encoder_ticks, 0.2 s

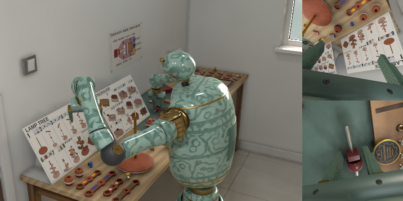R joints 86 68 -97 47 115 -81 -80, 470 -682 27, -2 -15 -99, -99 11 0, 40. L joints 86 66 -31 107 159 -135 37, 456 319 375, 24 -43 -87, 87 49 -1, 110. Torso joints 247. Base. Camera -324 1668 1079, 31 -87 -38, -94 -34 1
3031,2819,946,2579,3355,1122,1140,40,3031,2800,1696,3268,3857,511,2467,110,247,0,0,2048

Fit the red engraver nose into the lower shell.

3029,2821,947,2581,3355,1126,1137,37,3031,2799,1696,3268,3857,510,2467,110,247,0,0,2048
